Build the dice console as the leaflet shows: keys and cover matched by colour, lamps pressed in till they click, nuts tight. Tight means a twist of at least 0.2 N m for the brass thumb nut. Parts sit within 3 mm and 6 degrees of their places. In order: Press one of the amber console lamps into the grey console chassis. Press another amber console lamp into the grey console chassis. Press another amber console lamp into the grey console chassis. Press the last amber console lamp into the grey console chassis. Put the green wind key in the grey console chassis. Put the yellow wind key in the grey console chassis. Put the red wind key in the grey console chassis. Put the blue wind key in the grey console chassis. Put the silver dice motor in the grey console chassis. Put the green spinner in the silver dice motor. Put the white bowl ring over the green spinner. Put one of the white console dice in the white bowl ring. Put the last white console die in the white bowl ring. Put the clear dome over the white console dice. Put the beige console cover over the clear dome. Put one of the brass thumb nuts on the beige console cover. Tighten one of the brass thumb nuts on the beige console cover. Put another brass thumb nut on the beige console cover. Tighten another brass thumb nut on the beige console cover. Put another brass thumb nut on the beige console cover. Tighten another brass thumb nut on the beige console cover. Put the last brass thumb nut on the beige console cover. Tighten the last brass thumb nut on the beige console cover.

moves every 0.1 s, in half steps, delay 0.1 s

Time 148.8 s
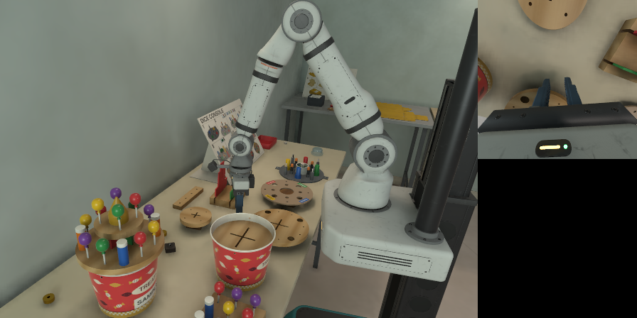C523 R506647485500600501490499600026e541503479

R500494500e500494500
R500480500e500480500
R500464500e500464500
R500456500e500458500
R500460500e496460501
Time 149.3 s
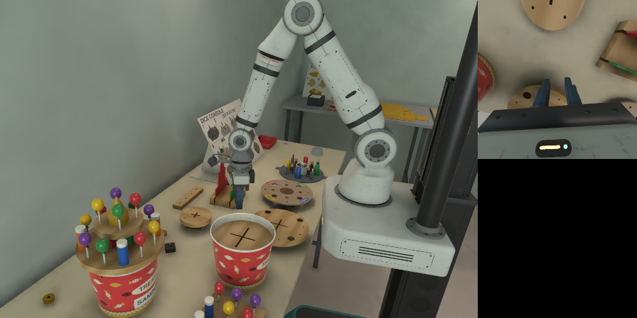C523 R506642485500600500490500600026e541499479

R500474500e496472501
hold
hold
hold
hold
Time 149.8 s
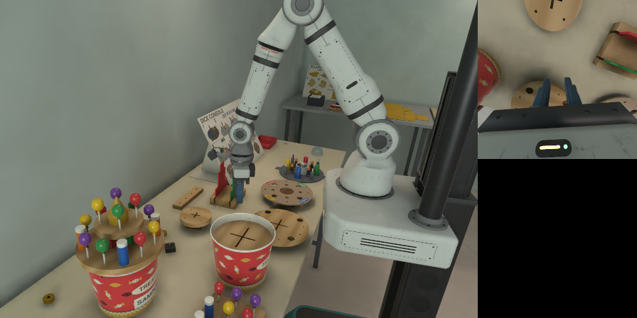C523 R506637485500600500490500600026e541493479

hold
B498500498
B490500488
R502498500 B478501472
B466501453
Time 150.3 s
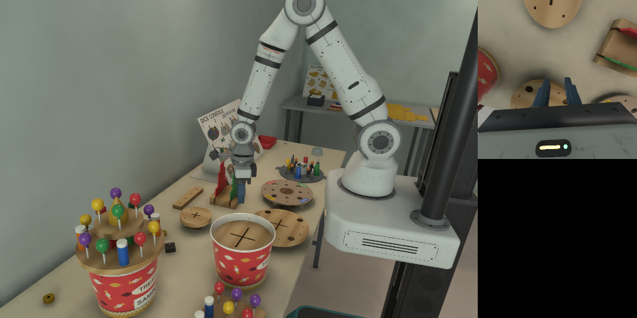C523 R508638485500600500491500600026e543493479

R504498501 B457501440
R502500502 B452501427
B451501419
B456501418
B464500422
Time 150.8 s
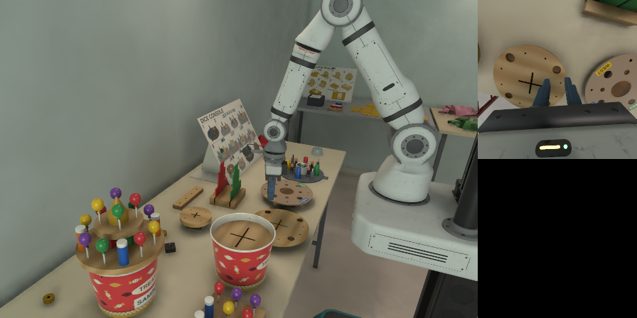C523 R535637493500600501506500600026e566493481

B476501436
B489501455
B499502469
R496502499 B503502474
R498500498 B505502470
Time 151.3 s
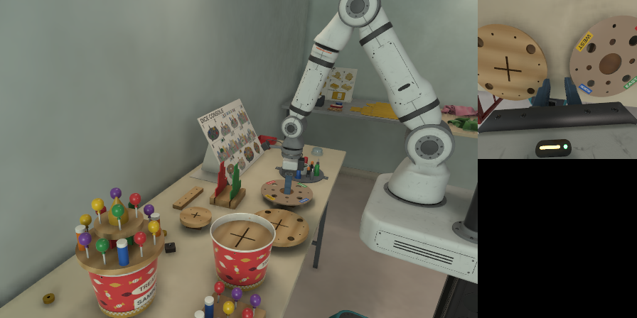C523 R547637503500600500518500598026e579493487

B507502464
B510501455
B511501444
B513500435
R502500502 B515499427
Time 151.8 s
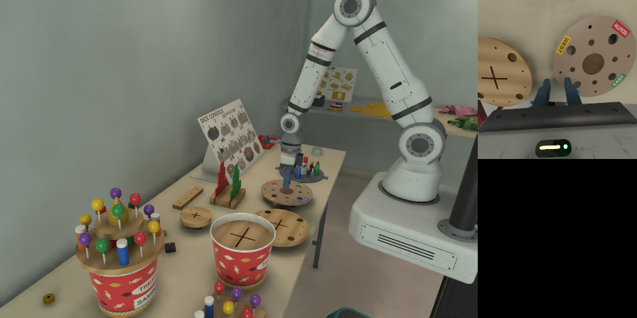C523 R548637514500600501528499596026e579493494

B517498419
B518497410
B521495404
B522494399
B522493396
